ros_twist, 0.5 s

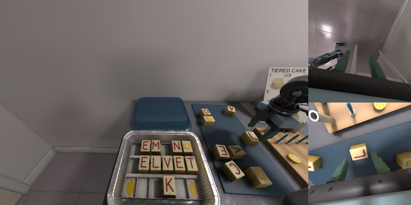R 403 -493 87, 0 0 -100, -96 27 -1, 61. L 354 382 159, 1 -1 -100, 98 -19 1, 50. Base. Head -10 38. Camera 221 -16 454, 77 -14 -62, -18 -98 0

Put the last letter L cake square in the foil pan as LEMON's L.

right_twist: {linear: {x: 0.000, y: -0.006, z: -0.002}, angular: {x: 0.01, y: 0.00, z: 0.00}}
right_gripper: {position: 0.061}
left_twist: {linear: {x: 0.000, y: 0.000, z: 0.000}, angular: {x: 0.00, y: 0.00, z: 0.00}}
left_gripper: {position: 0.050}
cmd_vel: {linear: {x: 0.000, y: 0.000}, angular: {z: 0.000}}
head: {pan: 0.00, tilt: 0.00}
